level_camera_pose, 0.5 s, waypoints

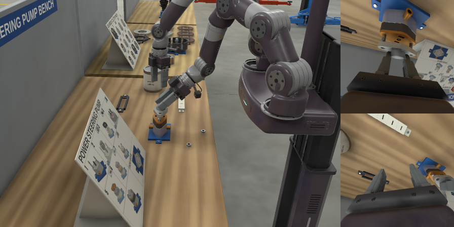R -35 582 1410, -1 100 0, 57 0 -82, 66. L -24 598 1221, -74 65 -18, 24 -1 -97, 35. Base. Camera 729, 1 46 89, 100 -2 0
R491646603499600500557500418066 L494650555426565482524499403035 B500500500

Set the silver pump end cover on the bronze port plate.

L494651555426565481524499403025 B500501500
